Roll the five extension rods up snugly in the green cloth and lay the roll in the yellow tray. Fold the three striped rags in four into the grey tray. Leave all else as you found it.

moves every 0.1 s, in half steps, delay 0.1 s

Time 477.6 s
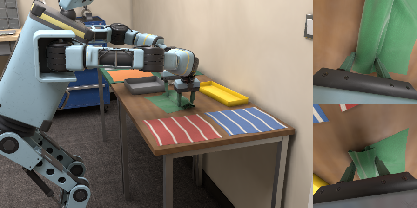C520 R532648660495598517404500471057e493576588 L520649700505599484404500471056e448573736

hold
R500500500500500500497
hold
hold
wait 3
R500500500500500500503
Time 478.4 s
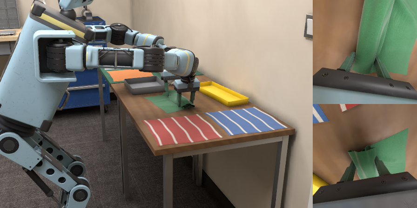C520 R532648660495598517404500471054e493576588 L520649700505599484404500471056e448573736

hold
hold
R500500500500500500497
hold
hold
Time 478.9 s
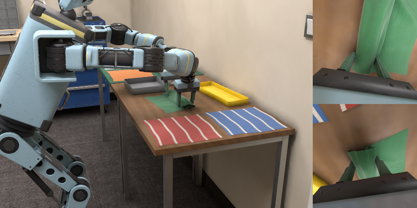C520 R532648660495598517404500471054e493576588 L520649700505599484404500471056e448573736

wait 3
R500500500500500500503
hold
hold
R500500500500500500497
hold
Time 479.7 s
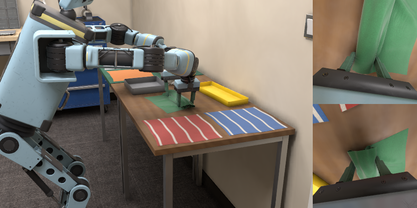C520 R532648660495598517404500471056e493576588 L520649700505599484404500471056e448573736

hold
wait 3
R500500500500500500503
hold
hold
R500500500500500500497
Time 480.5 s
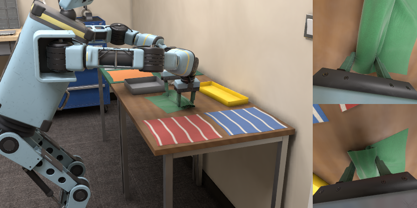C520 R532648660495598517404500471057e493576588 L520649700505599484404500471056e448573736

hold
hold
hold
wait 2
R500500500500500500503
hold
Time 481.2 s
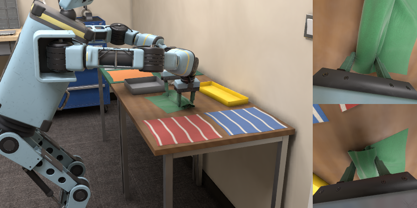C520 R532648660495598517404500471057e493576588 L520649700505599484404500471056e448573736

hold
R500500500500500500497
R500500500500500500505 L500500500500500500506
hold
R500500500500500500509 L500500500500500500508
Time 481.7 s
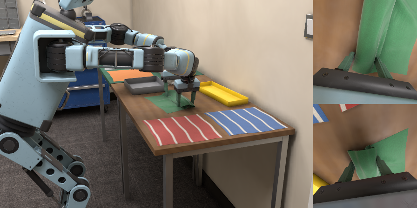C520 R532648660495598517404500471062e493576588 L520649700505599484404500471062e448573736

hold
R500500500500500500508 L500500500500500500508
hold
R500498500 L500498500
hold
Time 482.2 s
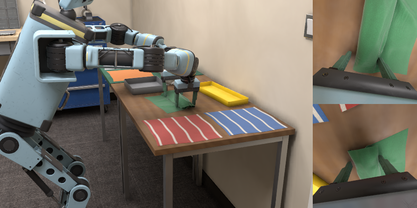C520 R532647660495598517404500471078e493576588 L520649700505599484404500471078e448573736

hold
hold
hold
R500490500 L500486500500500500503
R500480500500500500504 L497468500500500500506
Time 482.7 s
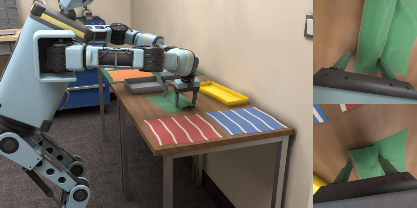C520 R532647660495598517404500471078e493575588 L520648700505599484404500471081e448573737

R500470500 L497452500
R497468500 L496448501503500500491
R497468500 L491446515
R496472501497500500480 L485450532507502502484
R489476511494500499500 L476454557507500502500
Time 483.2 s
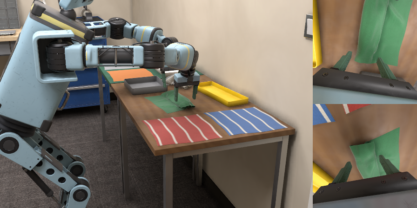C520 R532639660495599517404500471078e493571587 L518635703505599486404500471067e446564741

R483482524490498497467 L472460571507500502493
R479488532490498497500 L469464580508500504500
R477494536490500497482 L469466577508500504500
R478500533490500497500 L470470572507500502500e464472541
R478502533490500497486 L469472570507500502497
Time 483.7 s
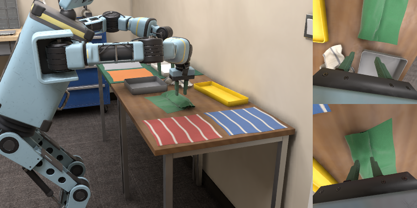C520 R526636668497600508404500471031e492568596 L510625722502600493404500471060e437557753

R479502532493500498500 L469472570507500502500
R479504532493500498490 L469476570507500502500
R479506529493500498500 L471480566507500502500
R481508528493500498495 L474482558507500502500
R485510520 L480488546
